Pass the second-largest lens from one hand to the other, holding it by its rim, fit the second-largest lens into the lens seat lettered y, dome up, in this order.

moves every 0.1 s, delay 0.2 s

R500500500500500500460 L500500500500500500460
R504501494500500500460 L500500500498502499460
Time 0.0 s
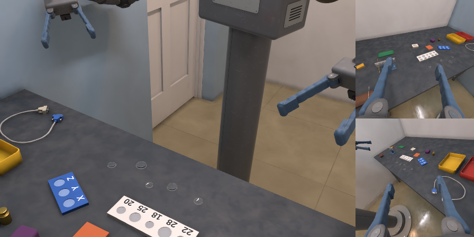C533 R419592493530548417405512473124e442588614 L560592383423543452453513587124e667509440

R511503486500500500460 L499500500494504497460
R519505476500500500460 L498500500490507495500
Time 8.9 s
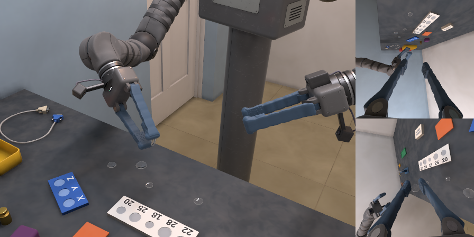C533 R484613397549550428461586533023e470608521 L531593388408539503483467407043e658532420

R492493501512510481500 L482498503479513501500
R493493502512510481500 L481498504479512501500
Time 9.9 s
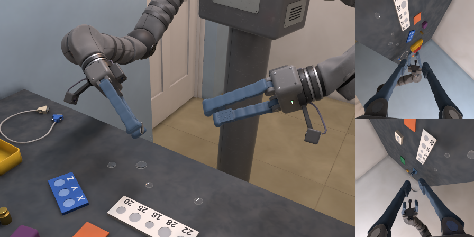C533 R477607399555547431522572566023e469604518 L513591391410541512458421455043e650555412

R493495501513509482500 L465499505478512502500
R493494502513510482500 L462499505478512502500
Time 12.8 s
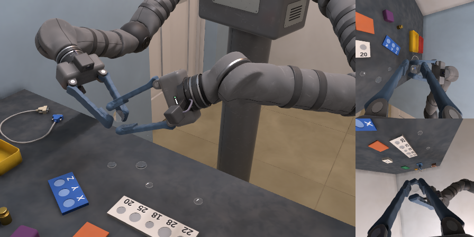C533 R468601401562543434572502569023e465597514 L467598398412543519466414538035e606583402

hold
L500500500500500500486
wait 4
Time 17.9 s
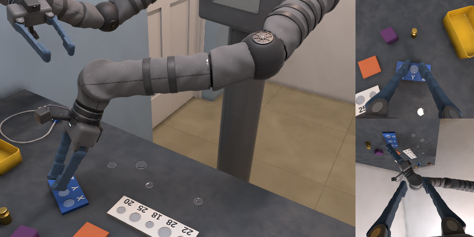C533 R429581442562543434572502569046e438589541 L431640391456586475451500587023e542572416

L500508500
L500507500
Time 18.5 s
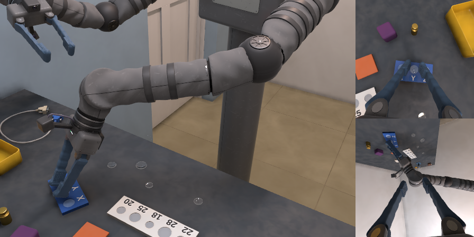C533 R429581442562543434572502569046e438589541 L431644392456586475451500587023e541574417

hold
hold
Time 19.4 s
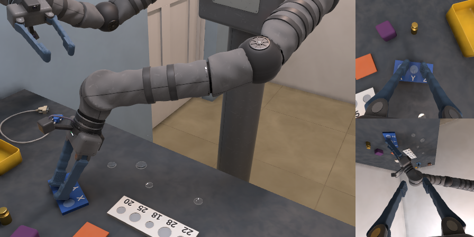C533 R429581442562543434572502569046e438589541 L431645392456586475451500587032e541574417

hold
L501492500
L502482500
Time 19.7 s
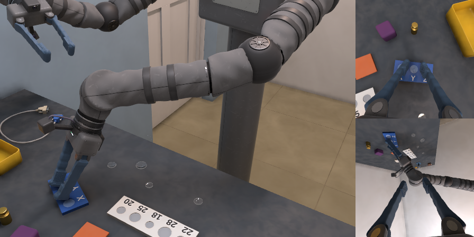C533 R429581442562543434572502569046e438589541 L431645392456586475451500587032e541574417

L504471502
L507463504500500501500
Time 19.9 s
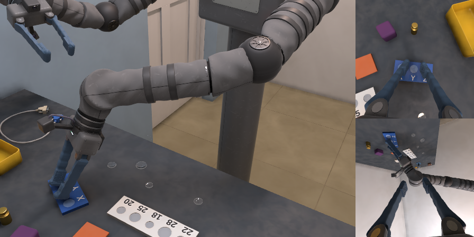C533 R429581442562543434572502569046e438589541 L431642392456586475451500587032e542573416

L513456507499500502500
L519453510498500503500
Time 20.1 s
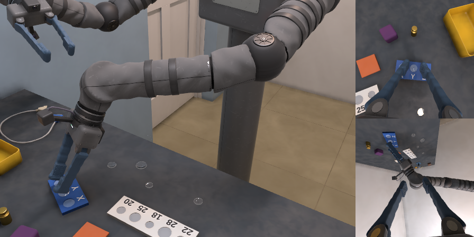C533 R429581442562543434572502569046e438589541 L432637392456586475451500587032e544571414

L523454512498500504500
L525459514498500504500
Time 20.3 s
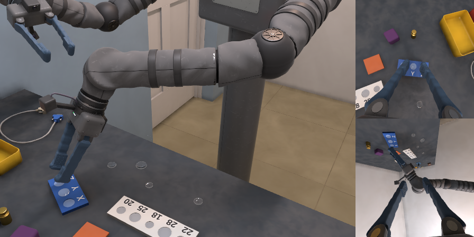C533 R429581442562543434572502569046e438589541 L435629394454585474451500587032e548567410

L523467513499500503500
L520474511499500502500
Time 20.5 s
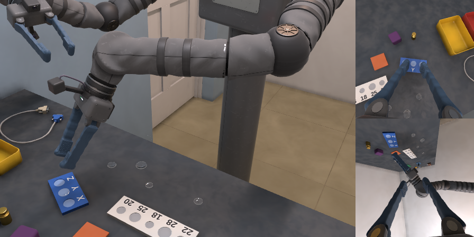C533 R429581442562543434572502569046e438589541 L439621396452583473451500587032e553564406

L513484507
hold
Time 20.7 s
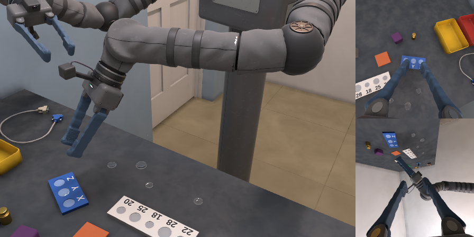C533 R429581442562543434572502569046e438589541 L443616398450582472450500587032e557562404

L502498501500500500500
hold
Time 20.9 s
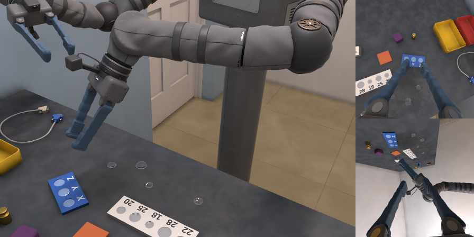C533 R429581442562543434572502569046e438589541 L444615399450582472450500587032e559561403

hold
hold
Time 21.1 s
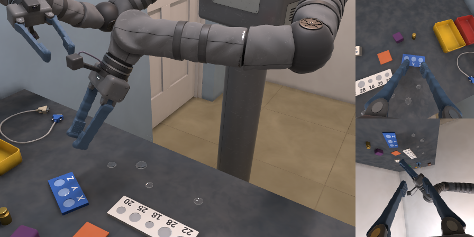C533 R429581442562543434572502569046e438589541 L444614399450582472450500587032e559561403

hold
hold
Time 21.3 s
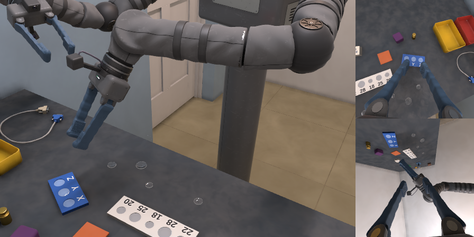C533 R429581442562543434572502569046e438589541 L444614399450582472450500587032e559561403

hold
hold
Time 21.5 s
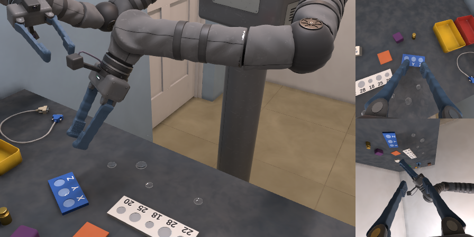C533 R429581442562543434572502569046e438589541 L444614399450582472450500587032e559561403

hold
hold
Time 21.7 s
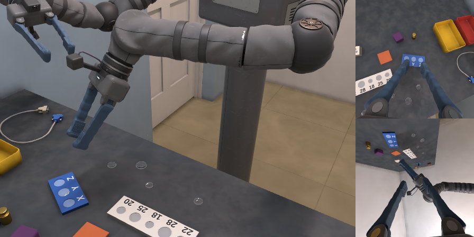C533 R429581442562543434572502569046e438589541 L444614399450582472450500587032e559561403

done
